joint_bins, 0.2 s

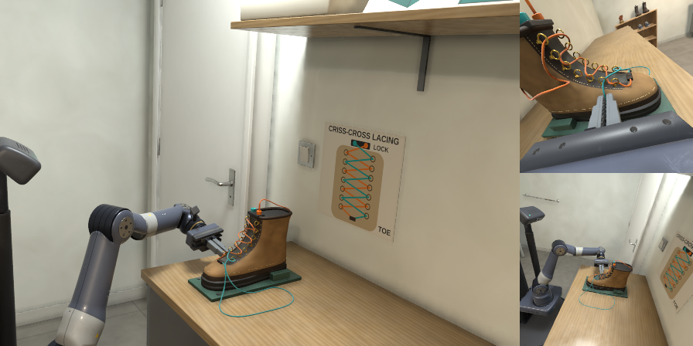R joints -31 31 65 -71 106 105, 528 44 80, 20 -94 -28, -98 -19 -7, 4. Torso joints 172. Base. Camera -206 -1167 642, 56 80 -21, 83 -56 6

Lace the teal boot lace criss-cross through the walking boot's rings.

128 128 128 128 128 128 1 128 128 128 128
